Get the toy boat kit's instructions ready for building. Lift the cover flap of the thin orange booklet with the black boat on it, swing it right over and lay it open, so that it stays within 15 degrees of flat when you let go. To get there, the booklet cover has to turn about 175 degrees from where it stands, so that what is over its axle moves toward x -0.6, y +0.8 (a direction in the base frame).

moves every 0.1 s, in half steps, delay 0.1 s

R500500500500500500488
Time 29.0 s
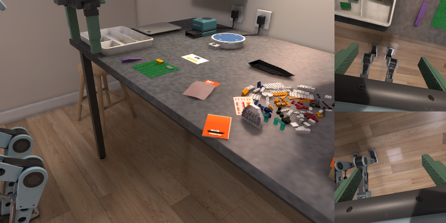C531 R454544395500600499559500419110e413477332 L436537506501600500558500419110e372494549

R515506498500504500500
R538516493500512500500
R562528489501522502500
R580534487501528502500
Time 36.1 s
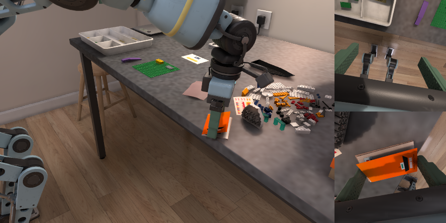C531 R528590384492600500467497406093e464505367 L435537506501600500558500419110e372494549

R497504499502506518500
R497502499502506518497
R497502499500504512496
R497504499499502506509
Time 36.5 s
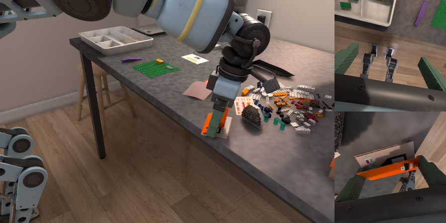C531 R528589384480598503464496407092e466510372 L436537506500600500558500419110e372494549

R499504498498500501497
hold
hold
R499504498498500501496
R499504498498500501509
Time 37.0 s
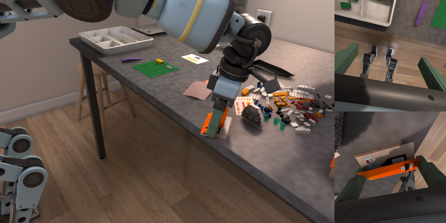C531 R528589384480598503464495407091e467510373 L436537506501600500558500419110e372494549

hold
hold
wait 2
R499496498495500492500
R499490498491500482500e480454472
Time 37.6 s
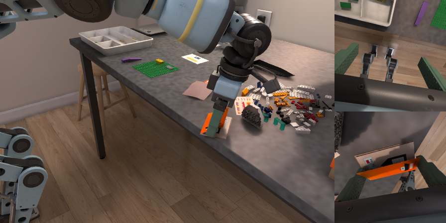C531 R528589384480598502464495407091e466508372 L436537506500600500558500419110e372494549

R497488499490500473500e474442467
R497490499488502470500
R498490501490502469500
R497492502490500469500
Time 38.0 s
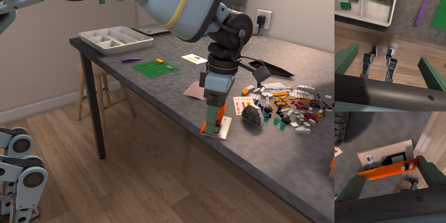C531 R528587384501600494462495408091e460497365 L436537506500600500558500419110e372494549

R497494502487500468500
R497492502487500468500
R497492502490500469500
R494494502490500469500e486452530
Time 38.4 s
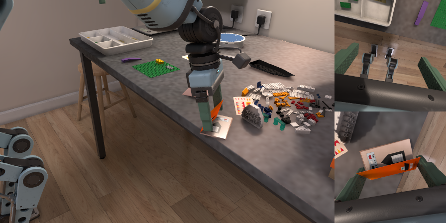C531 R527585384525596486462497408091e456486366 L436537506500600500558500419110e372494549

R494496502487500468500e491460534
R494496502488500470500e494470532
R494496502488502470500e496486517
R494498502490502469500e498504489
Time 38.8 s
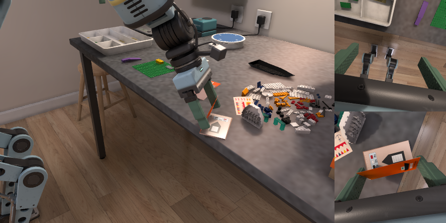C531 R525584385547586478462498408091e454480372 L436537506500600500558500419110e372494549

R497498502489500467500e502522470
R497496502489500467500
R494498502489500467500
R495498503490500469500
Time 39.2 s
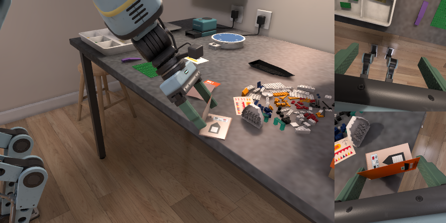C531 R524584385566570472461500408091e455485367 L436537506500600500558500419110e372494549

R499500503494500480500
R500500500497500492500
R500500500499500498497
hold
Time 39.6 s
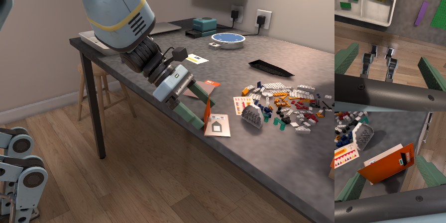C531 R524584386574560469461501408090e457487367 L436537506500600500558500419110e372494549

hold
hold
hold
R500500500500500500513
hold
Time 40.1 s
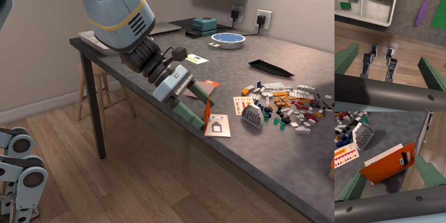C531 R524584386574560469461501408096e457487367 L436537506500600500558500419110e372494549

hold
hold
R500500500500500504500
R500502500502496515500
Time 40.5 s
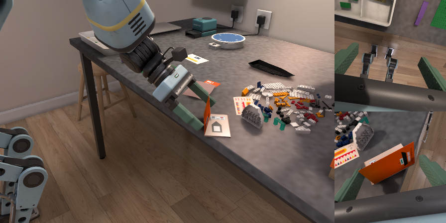C531 R523584386574560469461501408100e457487367 L436537506500600500558500419110e372494549

R502502499507494526500
R502502499509494537500
R500500500511492543500e485478498
R501498502512490542500e487496480
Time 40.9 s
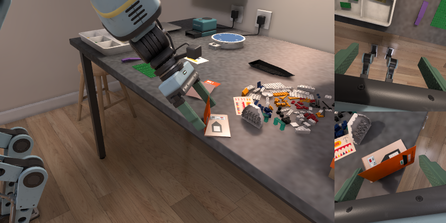C531 R524584385557579476466496406100e454482367 L436537506500600500558500419110e372494549

R500500500513492539500e495512473
R501500502511492540500e502532463
R498500501512490545500e508556452
R497500499512488549500
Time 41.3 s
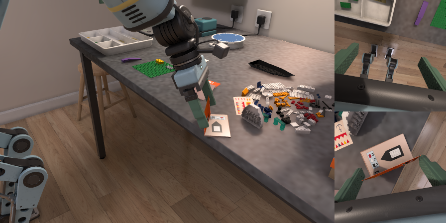C531 R524584386535593485472495404100e453485361 L436537506501600500558500419110e372494549

R496498498513488551500
R496496500512490549500
R496494500512490549500
R497492499514490548497
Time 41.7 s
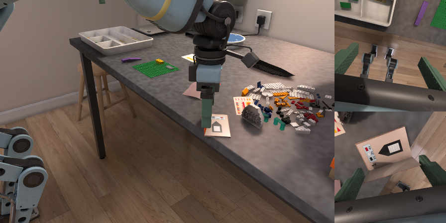C531 R523583385494600497482495402100e460499362 L436537506501600500558500419110e372494549

R497494499513490544500
R499494498509490537500
R500494500507494529500
R500496500506496520500
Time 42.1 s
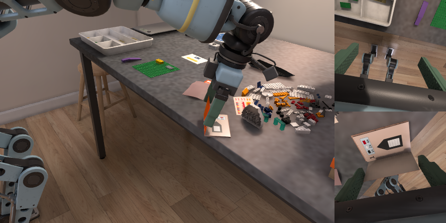C531 R523581386465594503489499401097e468511376 L436537506501600500558500419110e372494549

R499498498504498510500
hold
hold
hold
R502500499500500500497
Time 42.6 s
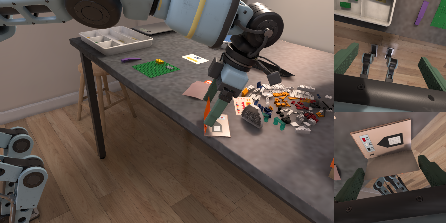C531 R523581386461592504490500401097e469514379 L436537506501600500558500419110e372494549

R500500500500500500496
R500500500
R500500500500500500497
R500500500
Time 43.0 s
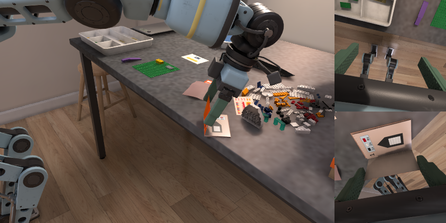C531 R523581385461592504490500401092e469515379 L436537506500600500558500419110e372494549

hold
R499500498498500497500
R497500499496500486500
R493500500498500478500
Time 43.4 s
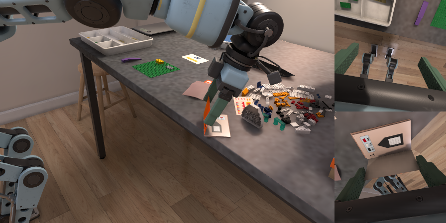C531 R523581385463593503490499400091e467510375 L436537506500600500558500419110e372494549

R490500499499500472500
R491500501497500466500
R489500502496500464500
R488502503496500464500
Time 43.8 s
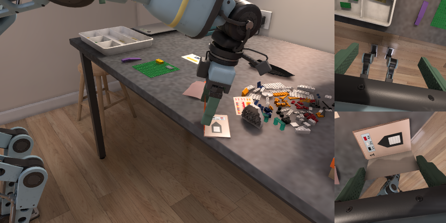C531 R521581385486599501490500400091e459500359 L436537506500600500558500419110e372494549

R488504503496500464500e460476448
R488504503497500466500
R488504503497500466500
R489506502496500464500
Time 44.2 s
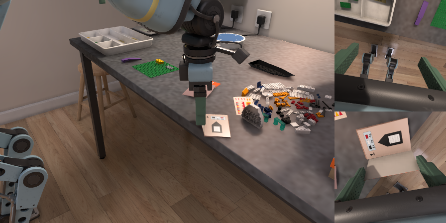C531 R519581386510600499490500400091e452496350 L436537506500600500558500419110e372494549

R491506501495500465500
R491506501495502465500
R491508501496502464500
R490508499496500464500
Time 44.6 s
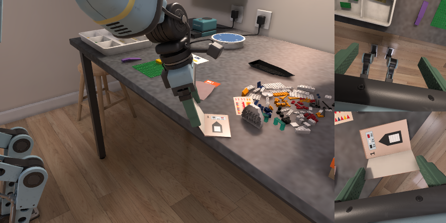C531 R516583386539592496490500401091e445491345 L436537506500600500558500419110e372494549

R492508498496500464500
R494508499496500464500
R496508500496500467500
R497506502497500473500
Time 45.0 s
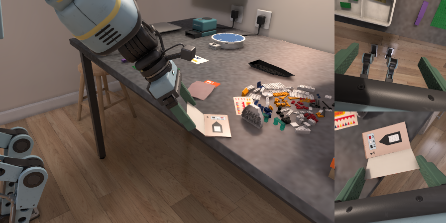C531 R514585386562578495491501400091e443496339 L436537506500600500558500419110e372494549

R498504501498500482500
R500500500499500491500
hold
hold
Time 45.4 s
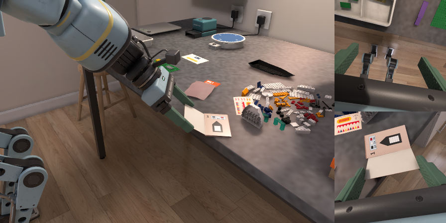C531 R514585386570571494491501400091e442500337 L436537506500600500558500419110e372494549

R500500500500500500512
hold
hold
hold
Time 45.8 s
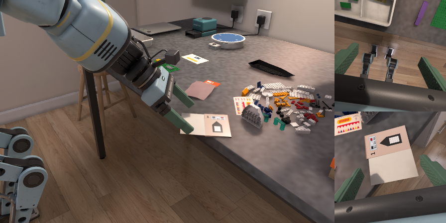C531 R514585386570571494491501400103e442500337 L436537506500600500558500419110e372494549

R500496500
R494476502500500507500
R485452502501500513500e484424524
R477426505502500518500
